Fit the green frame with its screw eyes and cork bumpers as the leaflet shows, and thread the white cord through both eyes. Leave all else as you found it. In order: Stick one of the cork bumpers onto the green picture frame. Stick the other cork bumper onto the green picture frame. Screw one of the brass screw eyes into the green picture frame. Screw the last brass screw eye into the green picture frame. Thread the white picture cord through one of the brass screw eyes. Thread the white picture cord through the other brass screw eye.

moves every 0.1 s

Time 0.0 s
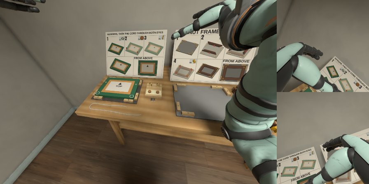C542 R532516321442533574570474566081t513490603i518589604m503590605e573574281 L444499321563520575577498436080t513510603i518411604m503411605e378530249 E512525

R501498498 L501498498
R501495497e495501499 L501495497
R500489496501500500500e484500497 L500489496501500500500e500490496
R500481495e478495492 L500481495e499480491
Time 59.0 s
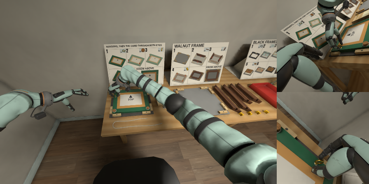C549 R465626346500600500400500495011t513523604i513555605m506537562e544586304 L426608319532594515448530420080t513510603i518411604m503410605e374582227 E495542

R501499499500493500500
R501498499500492500500t500504500i500495500
R501498499500493500500t500504500i500496500
R501498499500495500500t500501500i500499500
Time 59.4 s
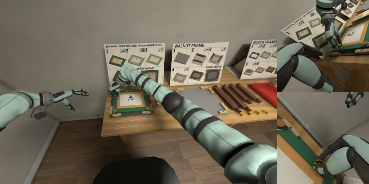C549 R465626346500600499401500483002t513529604i513549606m506537562e541585304 L426608319532594515448530420080t513510603i518411604m503410605e374582227 E495542

R501498499t500504499i501495499m500500499
R501499499501501500500t500501500i500499500m499500500
R501499498501504500500t500502499i500497499
R502498498500513500500t500505499i501495498m500500499
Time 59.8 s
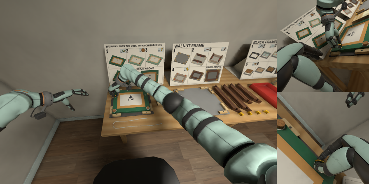C549 R465626346500600500401500487000t513531604i514546605m505537562e542585303 L426608319532594515448530420080t513510603i518411604m503410605e374582227 E495542

R502498499500522501500t500500501i500501500m500500501
R502499499500530500500t500501500i500499500m500499500
R501498499500536500500t501504499i501496499m500500498
R500498499500536501500t501507497i501493498m500500497
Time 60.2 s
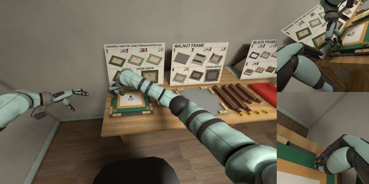C549 R465626346500600500406501534000t512532604i514544604m505537561e549589304 L426608319532594515448530420080t513510603i518411604m503410605e374582227 E495542

R501499499500535501500t501506498i501495498
R501499499500533500500m500500497
R501499499500530500500t502503499i500497499
R501499499500526501500m500500497
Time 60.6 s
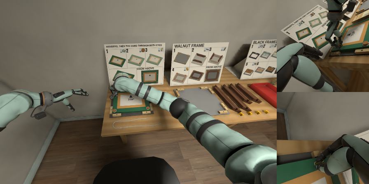C549 R465626346500600500432500573000t509532603i515543604m505537558e550592302 L426608319532594515448530420080t513510603i518411604m503410605e374582227 E495542

R502498499500523500500
R502498499500520500500i500498499m500500498
R501499499501518500500t505503500i500499499
R502499499500515500500t505502500
